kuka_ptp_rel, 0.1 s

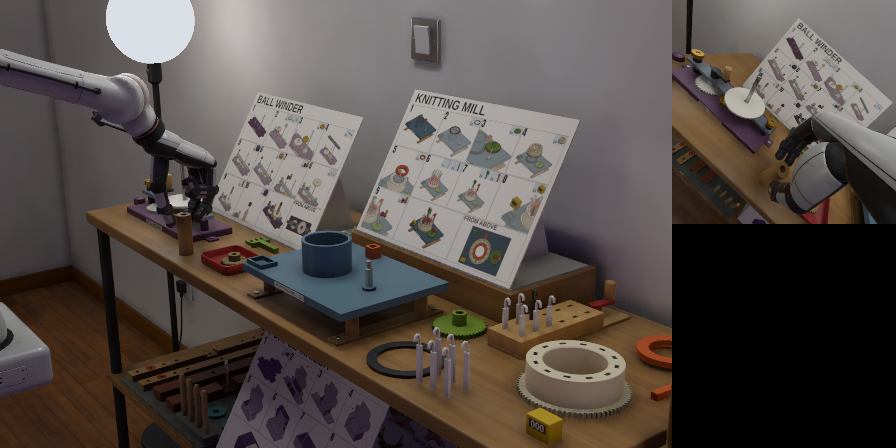R joints 10 -18 128 9 43 -45, 508 -16 85, -1 -1 -100, 98 18 -1, 36, tips 22 37 176, 33 95 178, 9 95 177, -14 57 94, -30 56 85. Torso joints 289. Base. Camera -296 -1737 638, 54 79 -30, 82 -57 -2

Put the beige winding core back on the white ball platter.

PTP_REL {A1 -0.01, A2 0.05, A3 0.06, A4 0.08, A5 -0.13, A6 -0.02}
GRIP(35.4)
SET_index({index_x 0.0, index_y -0.9, index_z 0.0})
